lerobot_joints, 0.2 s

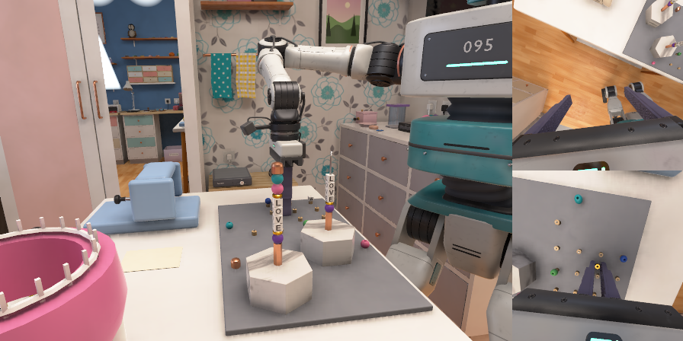R joints 108 59 -125 119 -92 68 -91, 385 -274 802, 0 0 -100, -51 -86 0, 14. L joints 131 55 -100 115 -59 101 -118, 355 234 1065, 0 0 -100, 0 -100 0, 128. Torso joints 305. Base. Camera 868 231 1078, -60 -76 -25, -78 63 -2
{"right_j1.pos": 108.0, "right_j2.pos": 59.0, "right_j3.pos": -125.4, "right_j4.pos": 119.2, "right_j5.pos": -91.6, "right_j6.pos": 68.4, "right_j7.pos": -91.4, "right_grip.pos": 11, "left_j1.pos": 130.6, "left_j2.pos": 54.7, "left_j3.pos": -99.6, "left_j4.pos": 115.0, "left_j5.pos": -58.8, "left_j6.pos": 101.5, "left_j7.pos": -118.4, "left_grip.pos": 100, "t1.pos": 304.9, "forward.pos": 0.0, "left.pos": 0.0, "turn_left.pos": 0.0}

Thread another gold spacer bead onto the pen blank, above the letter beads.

{"right_j1.pos": 110.7, "right_j2.pos": 59.4, "right_j3.pos": -123.4, "right_j4.pos": 119.9, "right_j5.pos": -88.6, "right_j6.pos": 71.7, "right_j7.pos": -91.9, "right_grip.pos": 8, "left_j1.pos": 130.6, "left_j2.pos": 54.7, "left_j3.pos": -99.6, "left_j4.pos": 115.0, "left_j5.pos": -58.8, "left_j6.pos": 101.5, "left_j7.pos": -118.4, "left_grip.pos": 100, "t1.pos": 304.9, "forward.pos": 0.0, "left.pos": 0.0, "turn_left.pos": 0.0}
